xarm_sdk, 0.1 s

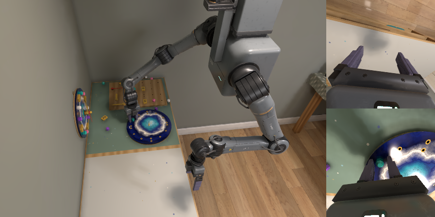R 507 -211 32, 0 0 -100, -94 -33 0, 37. L 245 348 171, 9 18 -98, -7 98 18, 94. Base. Camera 499 887 1233, -12 -69 -71, -99 15 3
right.set_servo_cartesian([507.0, -211.0, 31.9, -179.9, 0.2, -70.7])
right.set_gripper_position(337)
left.set_servo_cartesian([245.5, 348.5, 171.1, 169.8, 5.9, -176.7])
left.set_gripper_position(850)
base.move(0.0, 0.0, 0.0)

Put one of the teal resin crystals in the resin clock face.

right.set_servo_cartesian([507.9, -210.9, 32.3, -180.0, 0.3, -70.8])
left.set_servo_cartesian([245.7, 348.4, 171.0, 169.8, 5.9, -176.7])
